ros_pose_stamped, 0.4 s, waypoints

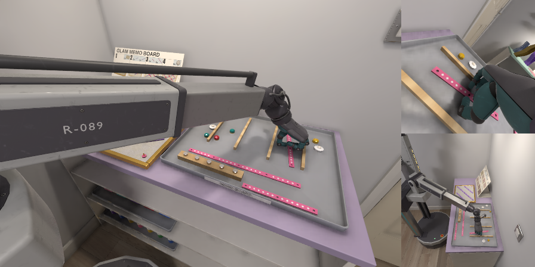R 748 -364 4, 0 0 -100, 23 -97 0, 8, tips 18 28 104, 18 67 105, 7 36 86, -8 32 78, -18 32 70. Base. Camera 124 -349 458, 69 42 -58, 51 -86 -1
pose: {position: {x: 0.7479, y: -0.3638, z: 0.0044}, orientation: {x: 0.994, y: 0.113, z: 0.001, w: 0.000}}
gripper: {position: 0.0082}
thumb: {thumb_x: 0.0179, thumb_y: 0.0283, thumb_z: 0.1038}
index: {index_x: 0.0181, index_y: 0.0665, index_z: 0.1052}
middle: {middle_x: 0.0065, middle_y: 0.0365, middle_z: 0.0865}
ring: {ring_x: -0.0084, ring_y: 0.0316, ring_z: 0.0785}
little: {little_x: -0.0182, little_y: 0.0325, little_z: 0.0704}
base: {forward: 0.0000, left: 0.0000, turn_left: 0.000}

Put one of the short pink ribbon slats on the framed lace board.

pose: {position: {x: 0.7475, y: -0.3638, z: 0.0005}, orientation: {x: 0.994, y: 0.113, z: 0.001, w: 0.000}}
gripper: {position: 0.0069}
thumb: {thumb_x: 0.0179, thumb_y: 0.0303, thumb_z: 0.1038}
index: {index_x: 0.0178, index_y: 0.0653, index_z: 0.1053}
middle: {middle_x: 0.0062, middle_y: 0.0361, middle_z: 0.0862}
ring: {ring_x: -0.0084, ring_y: 0.0315, ring_z: 0.0781}
little: {little_x: -0.0181, little_y: 0.0324, little_z: 0.0707}
base: {forward: 0.0002, left: -0.0001, turn_left: 0.000}
